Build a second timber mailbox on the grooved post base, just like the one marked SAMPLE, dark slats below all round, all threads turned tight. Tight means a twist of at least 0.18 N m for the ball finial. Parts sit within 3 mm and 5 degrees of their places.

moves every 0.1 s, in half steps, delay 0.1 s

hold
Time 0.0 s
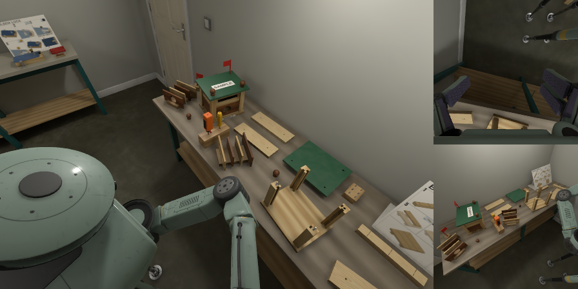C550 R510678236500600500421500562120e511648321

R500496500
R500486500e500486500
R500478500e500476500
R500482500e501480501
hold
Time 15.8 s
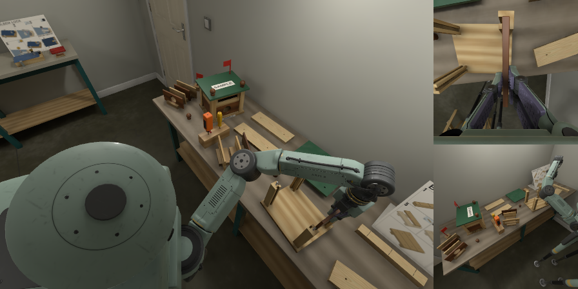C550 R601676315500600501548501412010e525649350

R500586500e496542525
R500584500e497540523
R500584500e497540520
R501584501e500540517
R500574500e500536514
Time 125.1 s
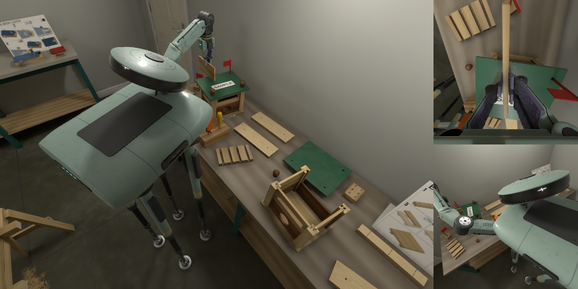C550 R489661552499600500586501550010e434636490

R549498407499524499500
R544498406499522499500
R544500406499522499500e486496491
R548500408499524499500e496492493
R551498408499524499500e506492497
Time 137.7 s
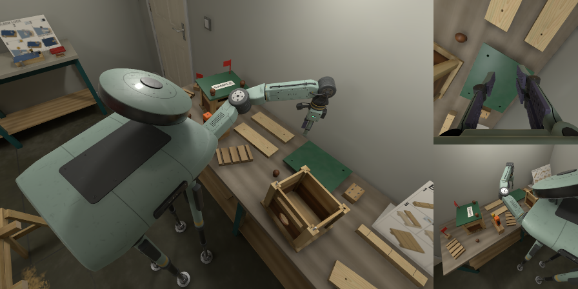C550 R609682427501600500536499593040e521648434

B446461549
B446461549
B445460550
B446461548
B449463545
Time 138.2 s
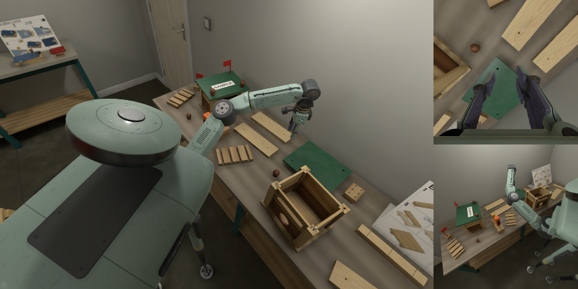C550 R591682421501600500518499598040e503648412

B454467541
B458470538
B464475532
B469479527
B476483521
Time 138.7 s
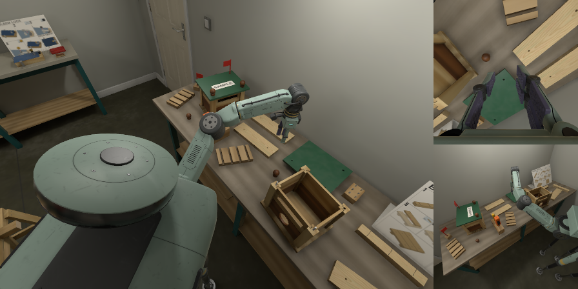C550 R578682414500600501503499600040e493648394

B484489514
B493495507
hold
hold
hold
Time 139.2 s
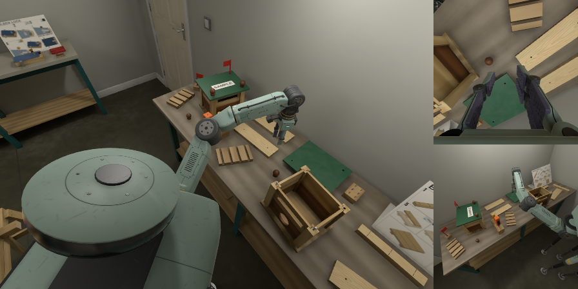C550 R575682413500600501500499600040e491648390

hold
R500500500
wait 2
R511522500487496493500
R523546501472490482500
R535568505457482472500
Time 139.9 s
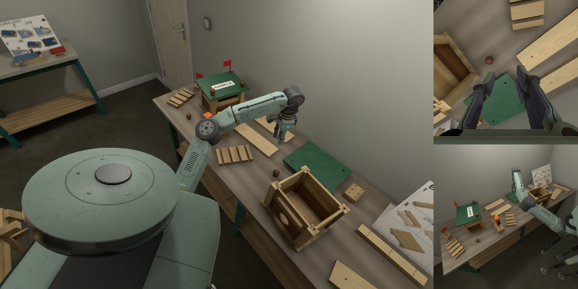C550 R577685412504600494498506600040e491653393

R542578507444474465500
R545574513439466462500e473598539
R545564521437462463500
R539550529439460464500
R533546541439456464500
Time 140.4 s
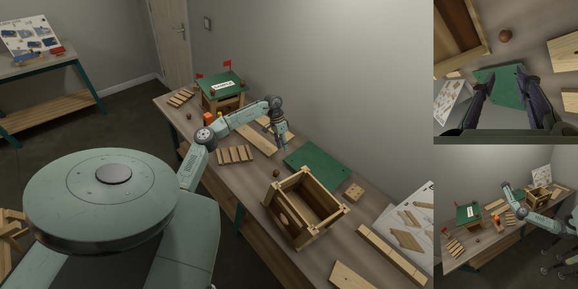C550 R588704416542578453482558579040e486680402

R525538553441454467500
R517534561443454472500
R510526554454462478500e473574501
R503522544466472485500e476550498
R499510523483486491500
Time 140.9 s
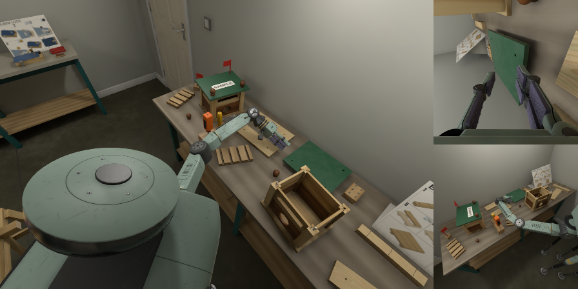C550 R593713430577536447479592533040e478701403

hold
hold
hold
R513522493
R527546485500498500500
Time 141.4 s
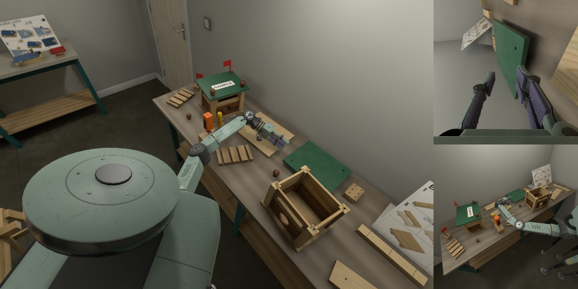C550 R593714431580532449480594528040e478703402

R533554480
R533546480
R535534478
R533522480
R529514481
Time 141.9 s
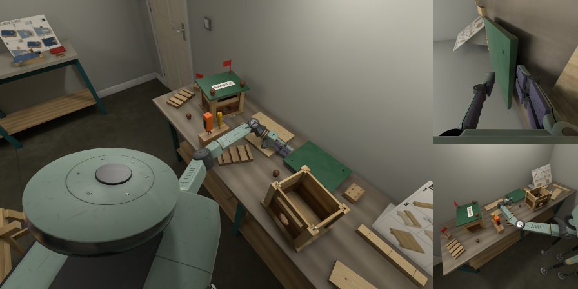C550 R603726426580532449480594527040e485709399

R526510484
R517506489e513494499
hold
hold
R499502501500500500460
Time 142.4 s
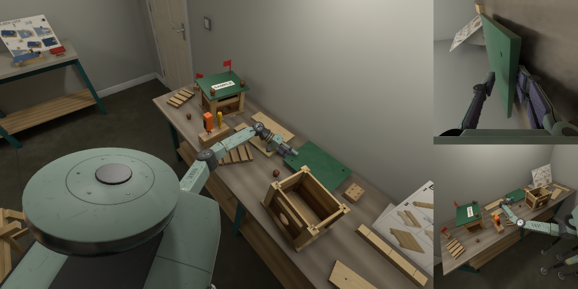C550 R607728423580532449480594528040e487709399

hold
hold
hold
hold
hold
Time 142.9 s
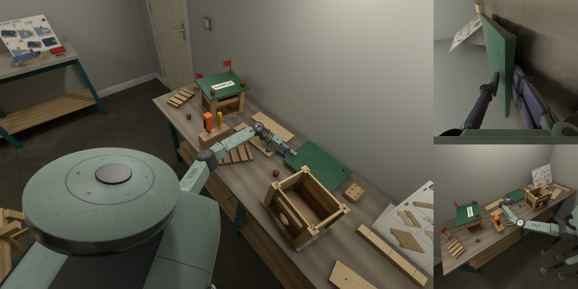C550 R607729423580532449480594527021e487709398

R501498499500500500500
hold
hold
R500496500499500499500
R500488500493500493500
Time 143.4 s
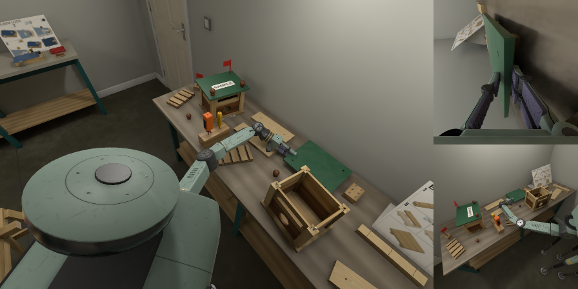C550 R607728423580530449481595525020e487709398

R500484500488500490500
R500480500485500487500
R500482500488500490500
R499484501492500491500
R500468503
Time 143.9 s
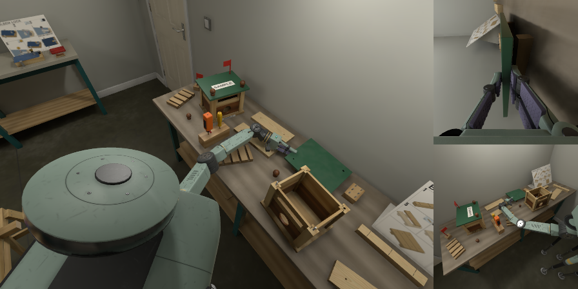C550 R607724423583514446490599511014e488713397

R500444503
R497418500500500500500
R496396496e487462515
R497390494495502491500e490456512
R495390494e491458511
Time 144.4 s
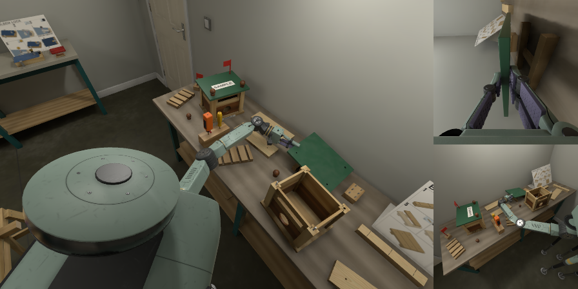C550 R607704423582515446490599512014e486703400

R493394490e493470507
R489398483e490482507
R473416462495502491500
R455436441490506490500
R444464426490508490500
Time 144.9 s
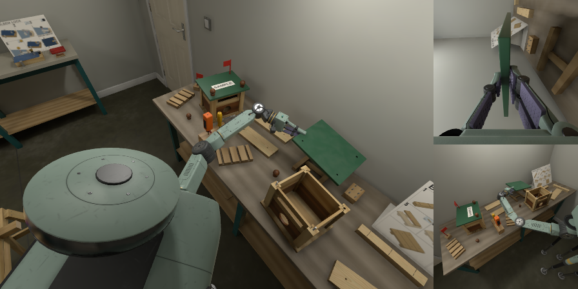C550 R602679417582512445492599510014e478699403

R439482415490508490500
R439496415490508493500e428548499
R439500415490510493500e432542495
R439500415490510493500e441546490
R439500415490508493500e448550486
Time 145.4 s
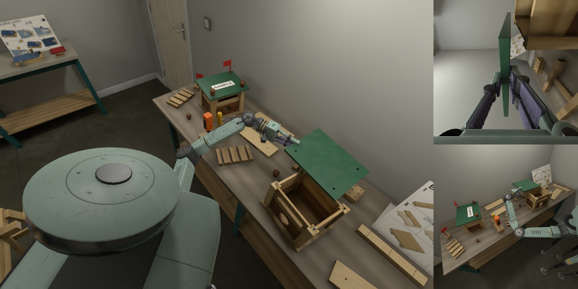C550 R586676394579505439497600504014e457710403

R439500415492508491500e448550483
R439500415492508491500e454548480
R440502416490508493500e457546478
R444504421490508493500e461544476
R461514444e475544477
